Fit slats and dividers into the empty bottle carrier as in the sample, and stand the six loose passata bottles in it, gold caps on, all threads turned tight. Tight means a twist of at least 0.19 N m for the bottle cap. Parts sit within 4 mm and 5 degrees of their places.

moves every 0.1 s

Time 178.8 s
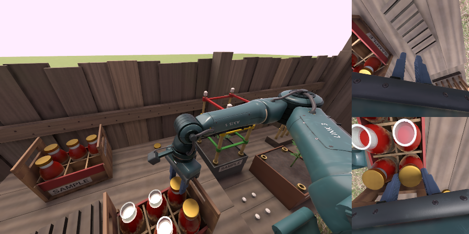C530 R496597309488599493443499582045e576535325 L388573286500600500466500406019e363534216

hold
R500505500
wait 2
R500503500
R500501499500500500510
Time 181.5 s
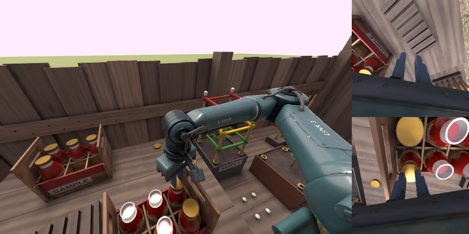C530 R496592309499600501426500433020e569534328 L388573286500600500466500406019e363534216

hold
hold
R500506500
R500510500499503500500
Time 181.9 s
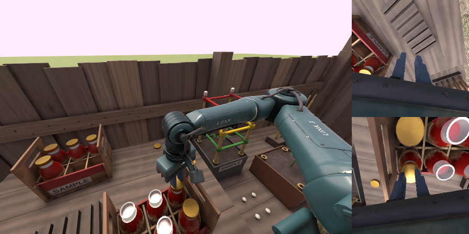C530 R496594309499600501425500433020e569534328 L388573286500600500466500406019e363534216

R500508500499514500500e499500500
R500508500500529500500
R500508500500544500500
R500509500499554500500
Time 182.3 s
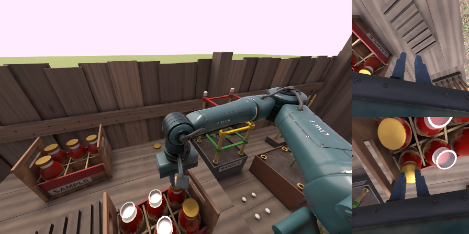C530 R496594310499600501403499476020e569534328 L388573286500600500466500406019e362534216

R500510500499558500500e499500500
R500510500499560501500
R500511500500560501500
R500512500499559500500
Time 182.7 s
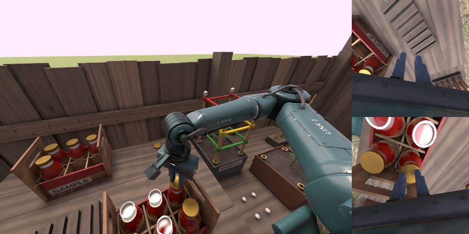C530 R496594310499600502419498558020e569532328 L388573286500600500466500406019e362534217

R499512500499559500500
R499513500499560500500e497501501
R499513500500560500500
R499514500500560501500
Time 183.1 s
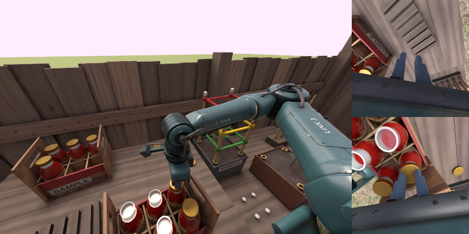C530 R496595310500600502492498600020e568531328 L388573286500600500466500406019e362534217

R500515500500559501500
R499515500499560501500e499505501
R499516500499560500500e496502501
R499517500499560500500
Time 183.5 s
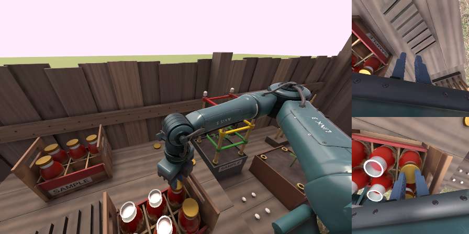C530 R496594310499600502572499570020e568530328 L388573286500600500466500406019e362534217

R500517501499560500500
R500518501499559500500
R500518501499559500500
R500518501499559500500e496504501
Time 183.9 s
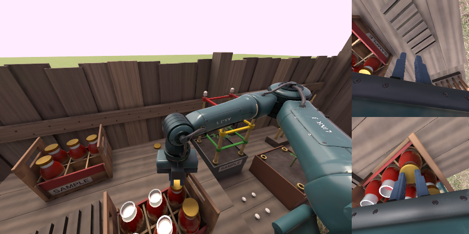C530 R496595310499600501600501491020e568530328 L388573286500600500466500406019e362534217

R500518501499560500500e497503501
R500518501499558500500e496505501
R500518501499550500500e498506502
R500518501499539500500
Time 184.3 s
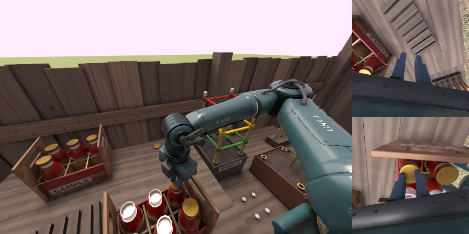C530 R496595310499600501565502424020e568529328 L388573286500600500466500406019e362534217

R500518501499523500500
R501518501
hold
R502518501
R502516501
R502507501
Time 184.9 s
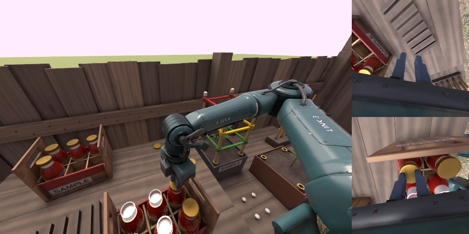C530 R496595310499600501556501417020e568529328 L388574286500600500466500406019e362534217

R502494501
R502474503500501499500
R501459508501499499505
R502468525504492496500
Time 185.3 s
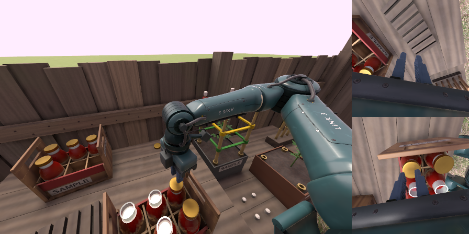C530 R496585311500600501556501417022e569525326 L388573286500600500466500406019e362534216

R504485545506486493507
R505496555507483491500
R505499557508483492505e494498501
R505500558509482492500e494498501
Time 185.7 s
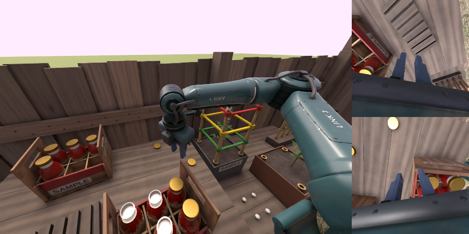C530 R498581332510599511573501432034e568523326 L389573286500600500466500406019e363534216

R505500559510482493504e494499501
R504501559510482493500
R503500559510482494505
R503500558511481495500
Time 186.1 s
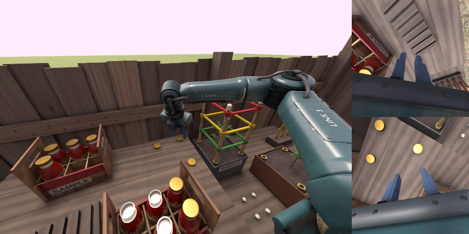C530 R500580357515595528588500453043e565523327 L388573285500600500466500406019e363534216

R503500558512481496504
R503500559512482497500
R502500559512482497505
R501501559512482498500e500505501
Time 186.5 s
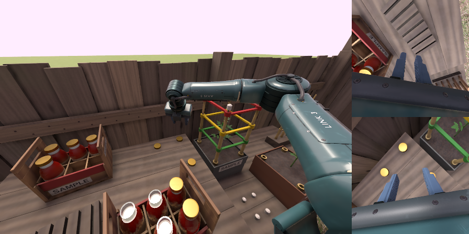C530 R502580382510588546598500478052e565526327 L388573286500600500466500406019e363534216

R500503558512482499505
R500511555512483500500
R500522550511484501500
R500534542509486501500
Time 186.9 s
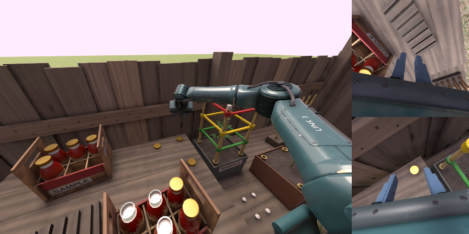C530 R502585405498579561600501503057e564531329 L389573286500600500466500406019e363534216

R500543532507489500500
R499550521505492500500
R499553514504495501503e490527504
R499554508503497501500
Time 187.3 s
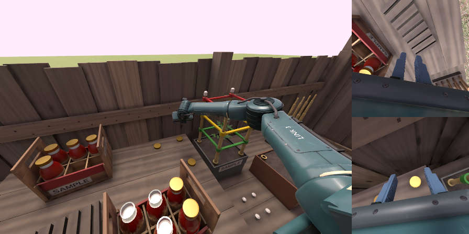C530 R502604416490575566599500515060e561543330 L388573286500600500466500406019e363534216

R499551503
R499540500
R499526500
R500513500
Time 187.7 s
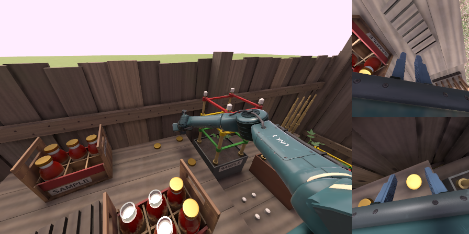C530 R502621417489574567599500516060e557552331 L388573285500600500466500406019e363534216

hold
hold
hold
R500511500
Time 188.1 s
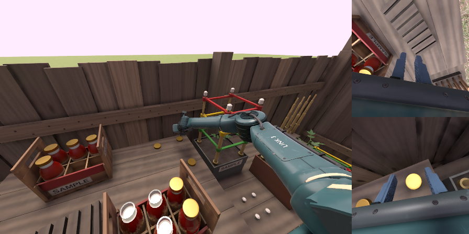C530 R502623417489574567599500516060e556553331 L388573286500600500466500406019e363534216

R499521500
R499527500500499500500
R500527500
R500524500
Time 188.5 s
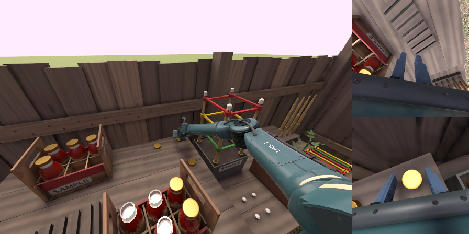C530 R502634417489574566599500517060e553560330 L388573286500600500466500406019e363534216

R499518500
R500510500
hold
R501500500500500500460
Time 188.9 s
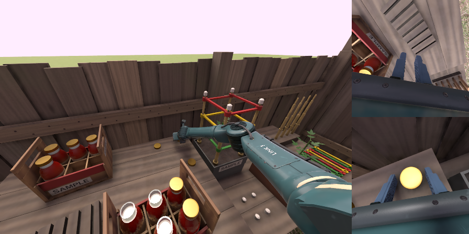C530 R502638417488574567599500517059e551563329 L388573286500600500466500406019e363534216

R500500500500500500460
R500500500500500500460
R500500500500500500460
R500500500500500500490
R500500500500500500490
R500500500500500500490
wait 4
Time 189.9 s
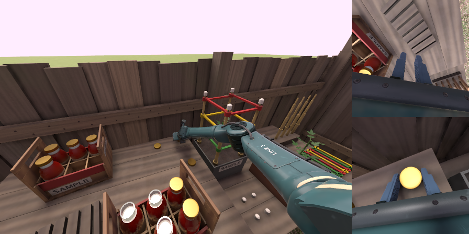C530 R502638417488574567599500517045e551563329 L388573286500600500466500406019e363534216

R500489500e504491502
R500475501e507480504
R500461501e512473504
R500452500
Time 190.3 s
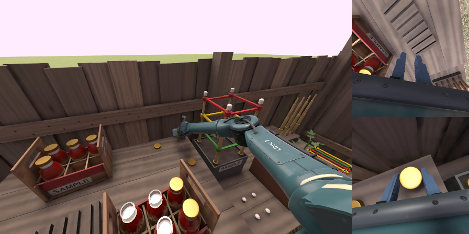C530 R502628417488574567599500517045e554556330 L388573286500600500466500406019e363534216

R500446500
R500445500
R500445499
R499445496500498500500
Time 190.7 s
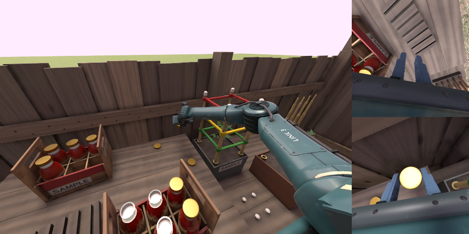C530 R502605417488574567599500517045e561544330 L389573286500600500466500406019e363534216

R498446490500494500500
R496450482500490500500e521473493
R494459469500483500500
R492471457499476500500
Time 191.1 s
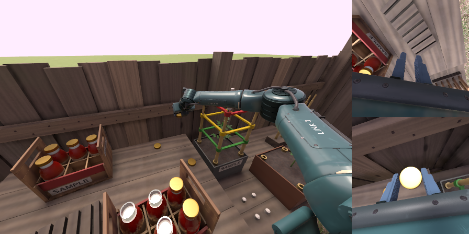C530 R500583408478573564595500532045e571533327 L389573285500600500466500406019e363534216

R490485448499472500500
R489496443499470500500
R489500441500468500500
R490501440500468500500e529504484
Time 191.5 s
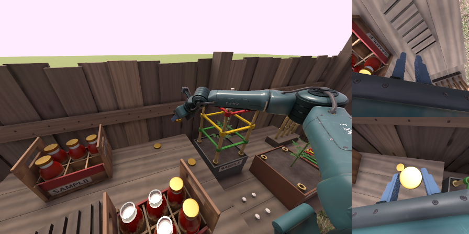C530 R496579385454574549572499569045e586533320 L388573286500600500466500406019e363534216

R491502440499468500500e523504486
R491501440499468500500e519507488
R491501440499468501500e515508490
R492501439499468500500
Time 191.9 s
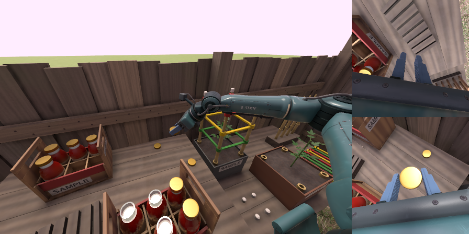C530 R492579359437574523534499594045e595535315 L388573286500600500466500406019e363534216

R492501439499468500500
R493501439499469500500
R494501439499469500500
R495501439500469500500
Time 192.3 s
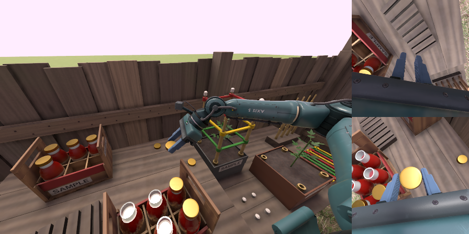C530 R489579333433574493488499599045e597538313 L388573286500600500466500406019e363534216

R495501441500469500500e493501506
R496500445499471500500e490498508
R497500457499477500500
R499500471499485500500
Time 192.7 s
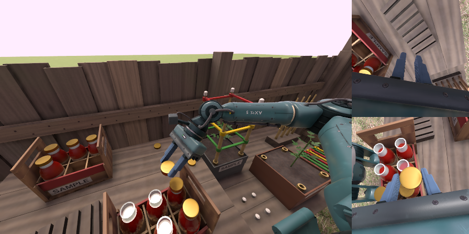C530 R488579310442574467449499586045e594538316 L389573285500600500466500406019e363534216

R500500485499492500500
hold
hold
hold
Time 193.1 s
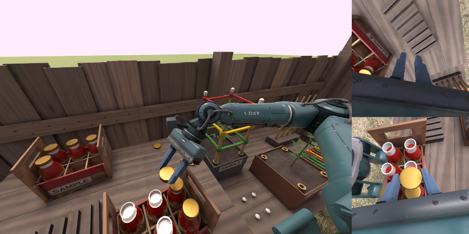C530 R488579306445574462443499582045e593538317 L388573286500600500466500406019e363534216

R491502493
R482505487
R478511484
R479516484
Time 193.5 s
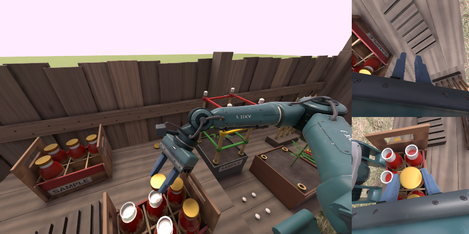C530 R481583301445574462443500582045e587538321 L389573286500600500466500406019e363534216

R487523489
R496527496
R500523500
R500516501501500500500
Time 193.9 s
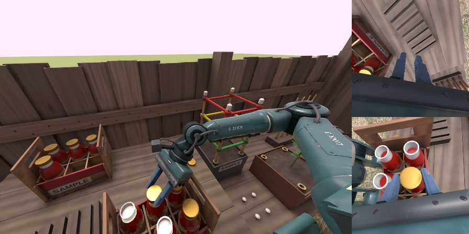C530 R478593299444574462443500582045e583542323 L388573286500600500466500406019e362534216

R500512500e498500501
R500509500
R500505501
hold
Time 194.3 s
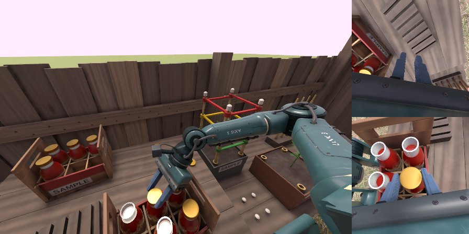C530 R478596299444574463443499582045e582543323 L388574286500600500466500406019e362534216

hold
R500501500
R500500500500500500510
R500500500500500500506
hold
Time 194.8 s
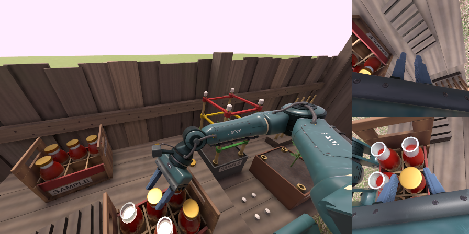C530 R478596299444574463443499582051e582543323 L388574285500600500466500406019e363534216

hold
hold
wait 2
R500491500
R500483499500498499500
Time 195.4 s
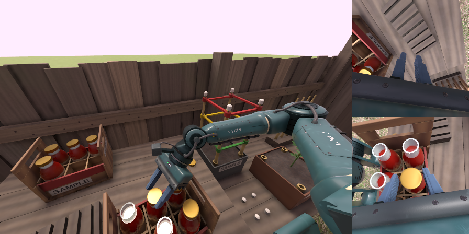C530 R478594299445574463443499582051e583542323 L388574286500600500466500406019e363534216

R501487498503488497500
R502497498506477494469
R503502498509468491500
R504502498512463491500
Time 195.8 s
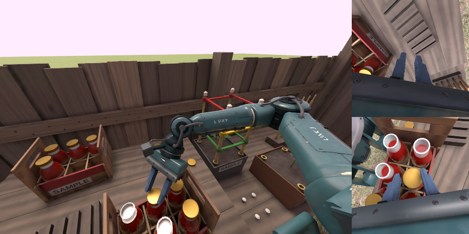C530 R479592298468583455417499556037e574540327 L388574285500600500466500406019e362534216

R504501499514461493500e456485510
R504502500515461495500
R503502501515460497500
R502501502516460499500
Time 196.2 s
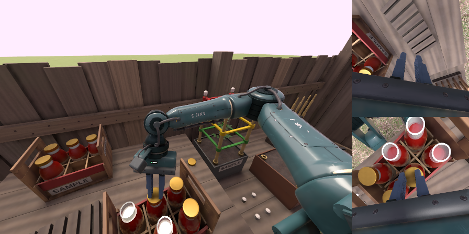C530 R481592298499594465400499500020e557534330 L389573285500600500466500406019e363534216

R501501503516461501500
R500501503515461503500e479488499
R498501503514461506500
R498501503513461508500
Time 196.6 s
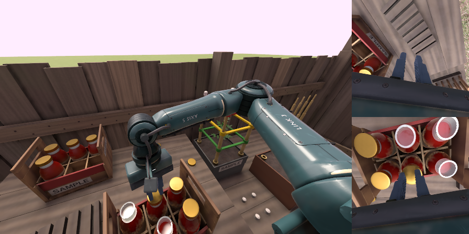C530 R480592299506599490417499444020e547530330 L389573286500600500466500406019e363534216

R497500502510467508500
R497499501508474507500
R498499500504485504500
R499500500501495502500
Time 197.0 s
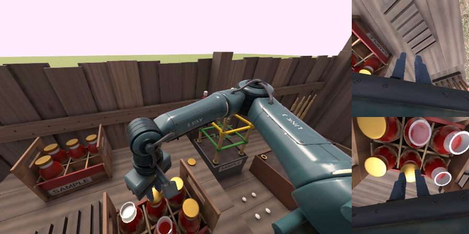C530 R479592300500600501439500421020e547529330 L388573286500600500466500406019e363534216

hold
hold
R501506500
R501511500500503499500
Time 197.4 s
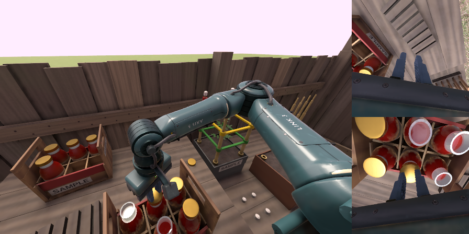C530 R480594300499600501438500421020e548530330 L388573286500600500466500406019e363534216

R500509500500515500500e499498500
R500507500500529500500e497497499
R500508500500544500500e499499500
R500508500500554500500e498500500
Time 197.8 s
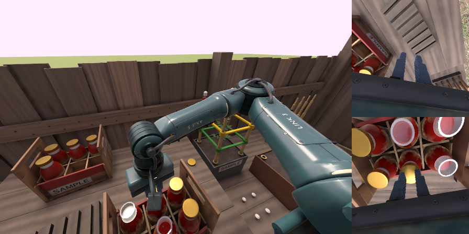C530 R479594300499600501409500459020e547529330 L388573286500600500466500406019e362534216

R500509500499558500500e497499499
R500510500499559500500
R500510500500560500500
R500511500500560500500
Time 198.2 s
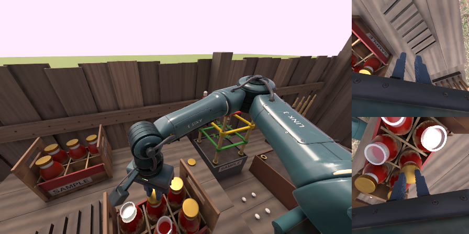C530 R479594300499600501410499543020e547527330 L388573286500600500466500406019e362534216

R500512500499560500500
R500512500499559500500e497498499
R500513500500560500500e497496499
R500513500500560500500e498498500
